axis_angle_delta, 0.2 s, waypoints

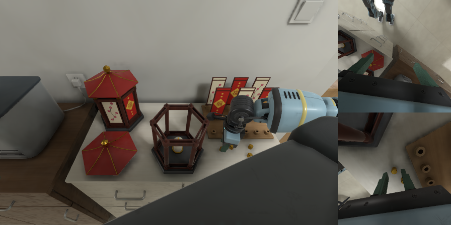R 331 -372 40, 1 0 -100, 79 -61 0, 35. L 270 226 372, 0 0 -100, 0 100 0, 110. Base. Head -23 46. Camera 108 -31 579, 64 -27 -72, -39 -92 0

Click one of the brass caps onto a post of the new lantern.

right position: 0.0 0.0 -1.8; rotation: -0.28 -0.56 -0.78 0.7
left position: 0.0 0.0 0.0
base: 0.0 0.0 0.0
head: 0.1 0.0
